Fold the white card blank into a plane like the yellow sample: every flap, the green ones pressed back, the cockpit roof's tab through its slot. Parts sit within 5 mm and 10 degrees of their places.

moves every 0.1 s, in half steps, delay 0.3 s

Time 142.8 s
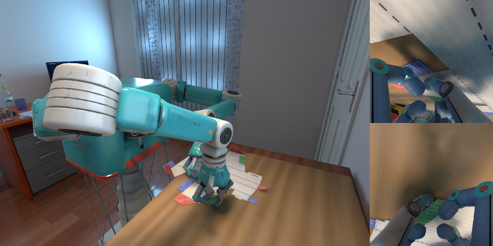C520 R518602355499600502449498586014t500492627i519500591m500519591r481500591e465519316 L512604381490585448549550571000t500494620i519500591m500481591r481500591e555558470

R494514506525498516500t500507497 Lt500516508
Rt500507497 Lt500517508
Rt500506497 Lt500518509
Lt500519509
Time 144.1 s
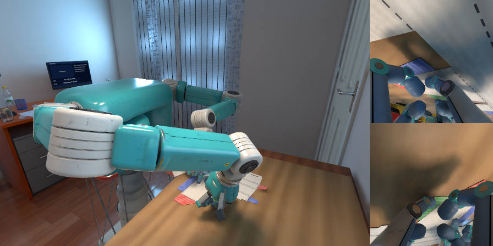C520 R519602355478591536454458578008t500498625i519500591m500519591r481500591e465533312 L512603380490584447549550571003t500497621i519500591m500481591r481500591e555558469

R495498508 Lt500523509
Rt500509495 Lt500523509
Rt500508495 Lt500524509
Rt500508495
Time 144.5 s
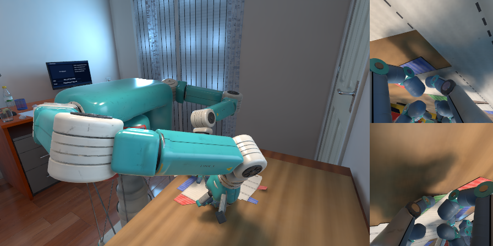C520 R519601355476589539455454577008t500498624i519500591m500519591r481500591e465534312 L512603380490584447549550571004t500498622i519500591m500481591r481500591e555558469

R493496512t500508495
R491494513t500508495
R491492515
R489494517
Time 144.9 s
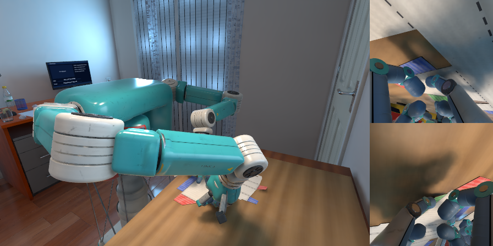C520 R519601355476589539455454577007t500500623i519500591m500519591r481500591e465534312 L511603380489584447549551571004t500498622i519500591m500481591r481500591e555558469

R489496517
R491498513t500503498e500496500
R495498508e500492504 L502514504504500500500
Rt500494504
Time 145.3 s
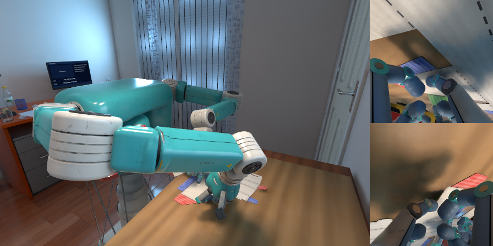C520 R518599357476589540455454576000t500508618i519500591m500519591r481500591e464533312 L511603380490584447549551571005t500499622i519500591m500481591r481500591e555558469

R500498502t500492505 Lt500523509
Rt500493505
hold
Rt500498501
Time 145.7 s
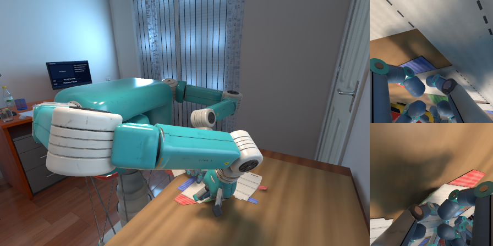C520 R517599358475588540455453576000t500506620i519500591m500519591r481500591e464532312 L511603380489584447549551571005t500499622i519500591m500481591r481500591e555558469

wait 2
R500494500496500498500
R502490498492500495500
R507492490490500493500
R509500483490500493500 Lt500523510
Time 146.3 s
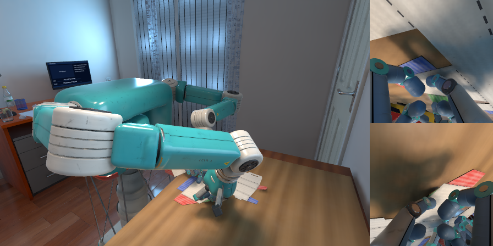C520 R517599358476589539455454577006t500500623i519500591m500519591r481500591e464531312 L511603380489584447549550571005t500499622i519500591m500481591r481500591e555558469

R509510483490500493500
R507516486490500495500 Lt500525510
R502518494492500497500 L502516502t500525509
R500516502496500498500
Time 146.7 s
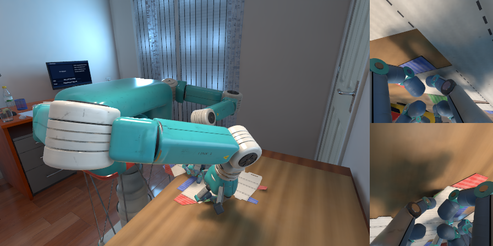C520 R519600355480592533453462580006t500500623i519500591m500519591r481500591e464530312 L512603380489584447549550571003t500498623i519500591m500481591r481500591e555558469

R495510508 Lt500526508
R493504510
R495500508
Lt500527509
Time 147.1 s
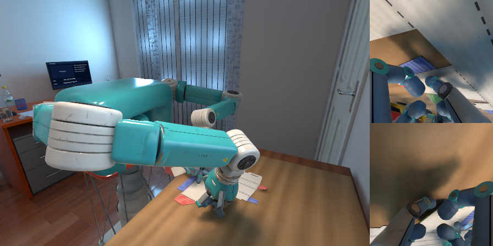C520 R519603355482594529452465581006t500500623i519500591m500519591r481500591e464531312 L512603380489584447549551571003t500498623i519500591m500481591r481500591e555558470

hold
Rt500499501
hold
Lt500527510
hold
R500500502514500507500
R498498506523500514500t500499501 Lt500528509
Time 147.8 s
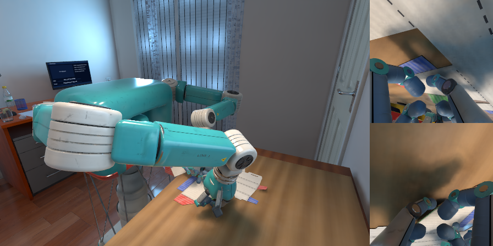C520 R518603356482594529452465581006t500501623i519500591m500519591r481500591e464531312 L511603380489584447549551571005t500499622i519500591m500481591r481500591e555558469

R493492510519500511500t500499501
R491486515 Lt500529509
R489486521e498486500
R486490525e500486500 Lt500528509
